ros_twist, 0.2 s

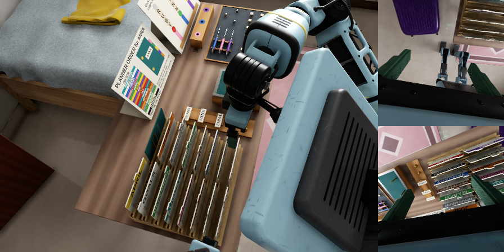R 408 -142 326, 0 0 -100, 0 100 0, 110. L 370 225 389, 0 0 -100, 0 -100 0, 110. Base. Camera 334 207 1036, 24 -37 -89, -92 -39 -9

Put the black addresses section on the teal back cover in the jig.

right_twist: {linear: {x: 0.000, y: 0.000, z: 0.000}, angular: {x: 0.00, y: 0.00, z: 0.00}}
right_gripper: {position: 0.110}
left_twist: {linear: {x: 0.000, y: 0.000, z: 0.000}, angular: {x: 0.00, y: 0.00, z: 0.00}}
left_gripper: {position: 0.110}
cmd_vel: {linear: {x: -0.002, y: 0.022}, angular: {z: 0.13}}
